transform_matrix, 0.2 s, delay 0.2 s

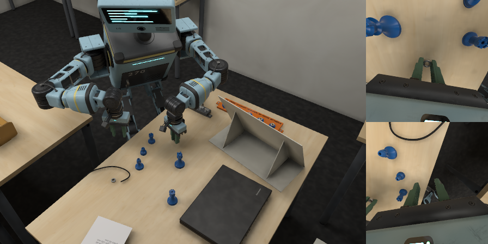R 476 -248 852, 0 0 -100, -49 -87 0, 38. L 552 -4 790, 0 0 -100, -96 -27 0, 19. Base. Camera 1530 -382 1898, -67 28 -69, 39 92 0
right matrix: 0.871 -0.492 -0.001 0.476 -0.492 -0.871 -0.001 -0.248 0.000 0.001 -1.000 0.852; gripper: 0.038
left matrix: 0.270 -0.963 0.003 0.552 -0.963 -0.270 -0.004 -0.004 0.005 -0.002 -1.000 0.790; gripper: 0.019
base: 0.000 0.000 0.000

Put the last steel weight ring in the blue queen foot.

right matrix: 0.997 -0.071 0.002 0.565 -0.071 -0.997 -0.002 -0.294 0.002 0.002 -1.000 0.829
left matrix: 0.269 -0.963 0.001 0.552 -0.963 -0.269 -0.001 -0.003 0.001 0.000 -1.000 0.852; gripper: 0.000
